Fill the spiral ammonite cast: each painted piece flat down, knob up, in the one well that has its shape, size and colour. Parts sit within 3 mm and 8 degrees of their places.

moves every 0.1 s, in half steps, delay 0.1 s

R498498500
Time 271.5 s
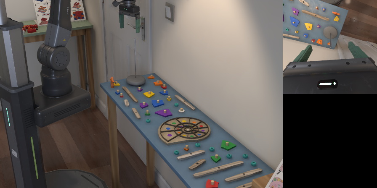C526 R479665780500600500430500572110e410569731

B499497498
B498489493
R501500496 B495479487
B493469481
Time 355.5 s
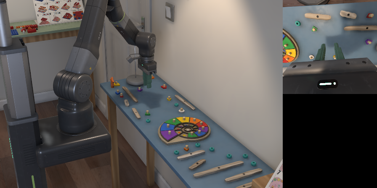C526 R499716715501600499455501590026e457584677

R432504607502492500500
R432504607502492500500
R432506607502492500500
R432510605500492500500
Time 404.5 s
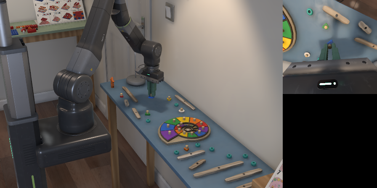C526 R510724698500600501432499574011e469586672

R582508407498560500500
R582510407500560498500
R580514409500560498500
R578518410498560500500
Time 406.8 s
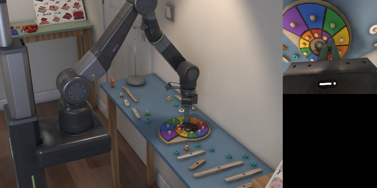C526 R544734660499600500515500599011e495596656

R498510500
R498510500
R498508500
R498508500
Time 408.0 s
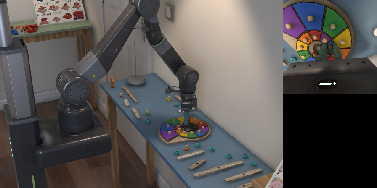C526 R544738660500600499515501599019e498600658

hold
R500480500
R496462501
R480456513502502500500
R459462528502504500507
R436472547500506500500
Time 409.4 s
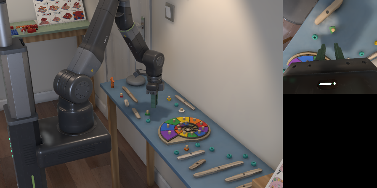C526 R507730688500600500529500596026e470588673

R473518518500502500500
R487510506
hold
R500498500502500500500
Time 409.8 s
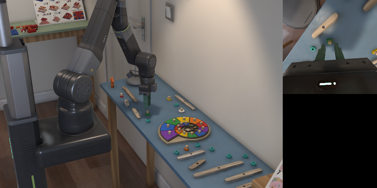C526 R500734693501600499531501595026e468589679

hold
hold
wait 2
R499500496
hold
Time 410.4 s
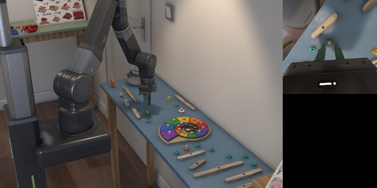C526 R500734693500600500531500595026e468589678

hold
R500498498
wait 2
R500510498
R500524498
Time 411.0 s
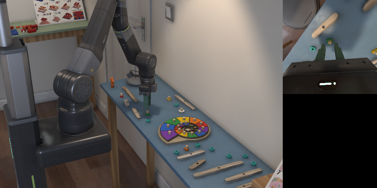C526 R501734693500600500531500595026e468589678

R500530498
R500526500
R498520498
R498512498
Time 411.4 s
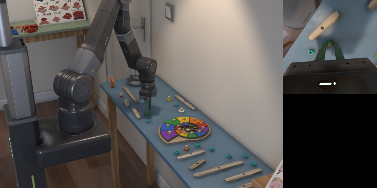C526 R501740693500600500531500595026e471594682

hold
hold
R498500498500500500474
hold
hold
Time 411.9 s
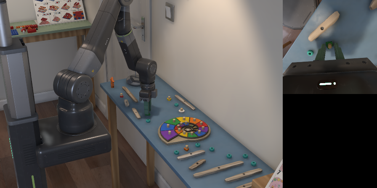C526 R501741693500600500531500595026e472595683

hold
hold
hold
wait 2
R500482498
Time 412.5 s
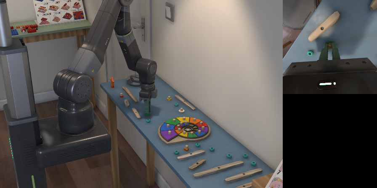C526 R501741693500600500531500595011e472595683

R500466498
R505460495500488500500
R512462490500474500500
R528464478500460500500
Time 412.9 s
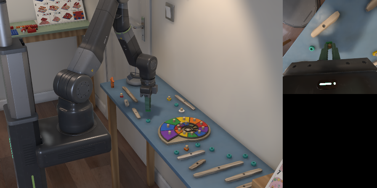C526 R502735692500600500525500597011e470591679

R543468468500448500500
R552474463500432500500
R554480461500420500500
R554486460500414500500
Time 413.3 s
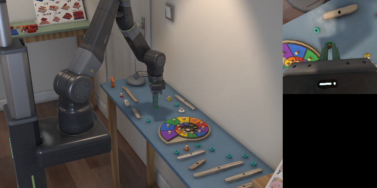C526 R511728685500600501480499598011e472587671

R554490460498414498500
R554494460498414498500
R556494462500412500500
R554498460500412500500
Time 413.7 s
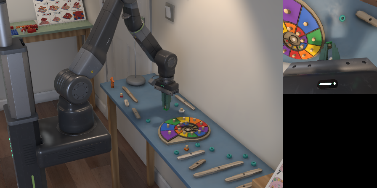C526 R524727677500600500425500566011e478588665

R554502460500414498500
R554504460500414498500
R554504461500414498500
R554508461498414500500
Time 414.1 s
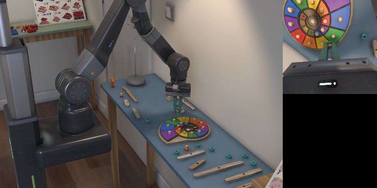C526 R536727668500600501400500506011e486590659

R552512461498416500500
R545514468500426498500
R534514475500440498500
R521514483500458498500
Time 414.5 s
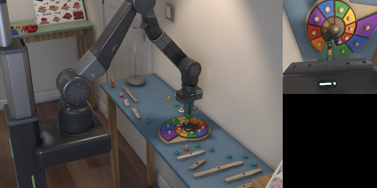C526 R547730660500600500414500449011e493595655

R512512490500472500500
R507504495500486500500
R500500498
hold
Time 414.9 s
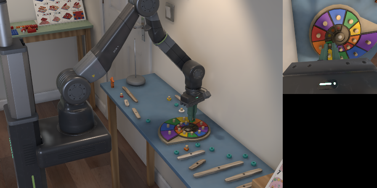C526 R550732658500600500424500435011e497598654

hold
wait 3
R498498502
hold
hold
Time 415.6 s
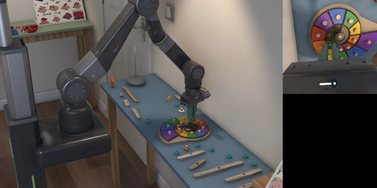C526 R549732659500600500424500435011e497597654

hold
R498502500
R498506500
R498510500500498500500
R498510498
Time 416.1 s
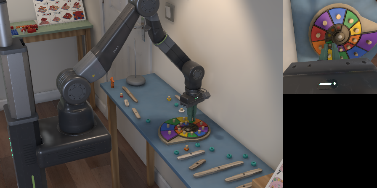C526 R549733659500600500424500435011e497598655

R498508498
R498510500
R498510500
R500510500
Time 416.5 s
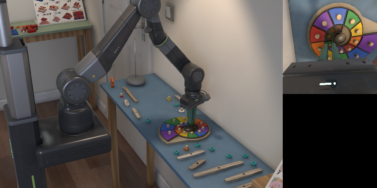C526 R549736659500600500424500434011e499599655

R500510500
R498510500
R498506500500500500510
R498502500500500500508
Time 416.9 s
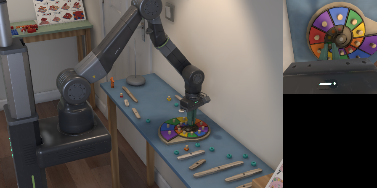C526 R549738659500600500424500434011e500601656

hold
hold
hold
hold
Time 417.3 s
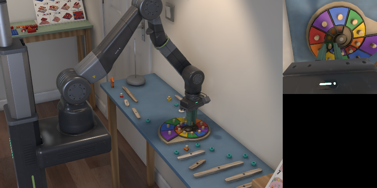C526 R549738659500600500424500434020e500601656

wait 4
R498480500
R498462502500502498500
R493456519500512498500
R486462540500524500507
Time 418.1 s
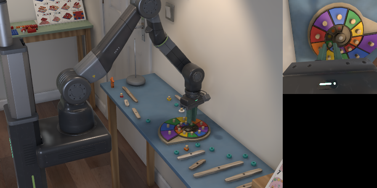C526 R549734659500600500424500435019e498599655

R480468570500538500500
R472476593500550500500
R469484603500562500500
R468490605500574502500
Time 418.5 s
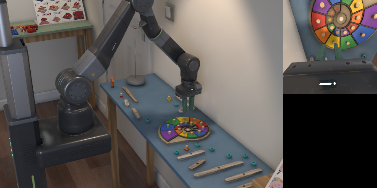C526 R545728673501600500409501458026e491595661

R468494605502580500500
R468498605502580500500
R469502603500580500500
R469506603500582500500
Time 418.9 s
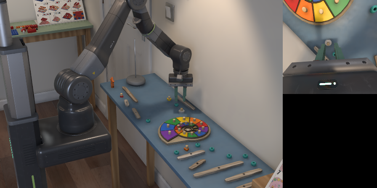C526 R539726696500600500401500514026e484596673

R469512603502582500500
R471514599502578500500
R476518583502568500500
R480520566502556500500
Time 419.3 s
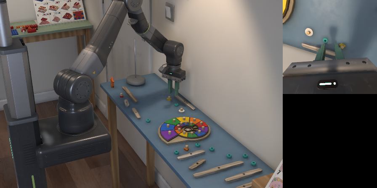C526 R532729719500600499427501568026e480602685

R485518544502540500500
R490514527502526500500
R497508510
R498502502500504500500
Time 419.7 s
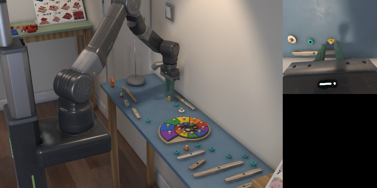C526 R529733730500600500453500588026e479607692

hold
hold
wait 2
R501498496
R501498494
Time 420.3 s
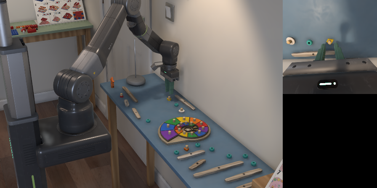C526 R529734731500600500454500589026e478607693

hold
hold
hold
R500510498500508500500
R500522498500516500500
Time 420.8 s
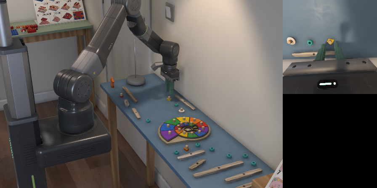C526 R529734730500600500454500589026e479607692

R500528500500514500500
R498526500502510500500
R498520498
R499512496
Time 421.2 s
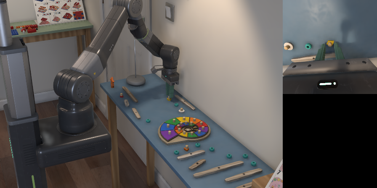C526 R529739731500600500463500593026e480611694

hold
hold
R500498500500500498474
hold
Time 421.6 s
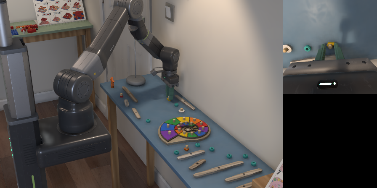C526 R529741730500600500464500593026e481612695

R498498498
hold
hold
hold
hold
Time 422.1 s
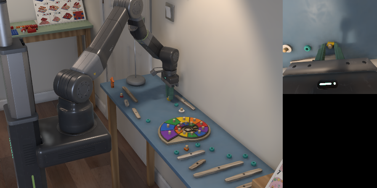C526 R529741730500600500464500593026e481612695

hold
hold
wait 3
R500482498
R501464496
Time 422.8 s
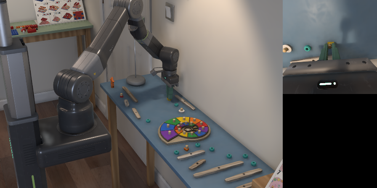C526 R529741730500600500464500593011e481612695

R505452481500506500500
R510450461500514502500
R520452430500522502500
R531460401500530500500
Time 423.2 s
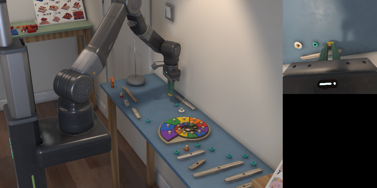C526 R531731725500600500471500596011e479605690

R535472388500538500500
R535480386500544500500
R535488386498546500500
R535494384498546500500
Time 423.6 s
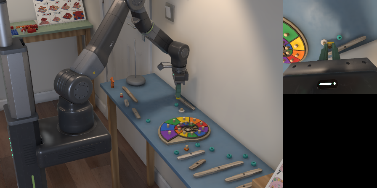C526 R539725701500600501500499600011e483597676

R535500384498546500500
R535502386500546498500
R533508386500546498500
R532514390498546500500
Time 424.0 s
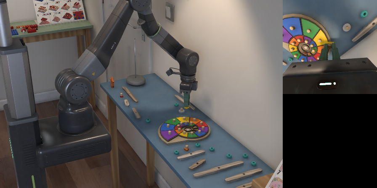C526 R547726676500600501535499594011e489595663

R528520405498540500500
R523522427498532500500
R514520449500522500500
R509516469500514500500
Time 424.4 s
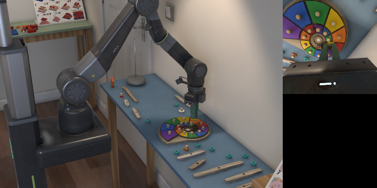C526 R553730657500600500560500580011e497597654

R502508484
R499502494498502500500
hold
hold
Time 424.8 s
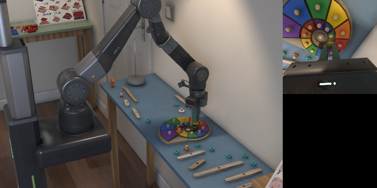C526 R553732653500600499563500577011e499598652

hold
hold
R498498502
R497498504
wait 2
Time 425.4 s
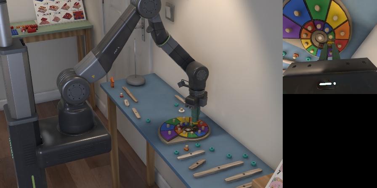C526 R553732654500600499563501577011e499598652

hold
R498502500
R498506500
R498510500
R498510500
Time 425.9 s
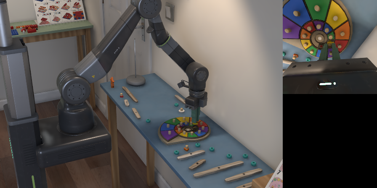C526 R553733654500600499563501577011e499599652

R500510500502500498500
R500510500
R498510500
R498508500
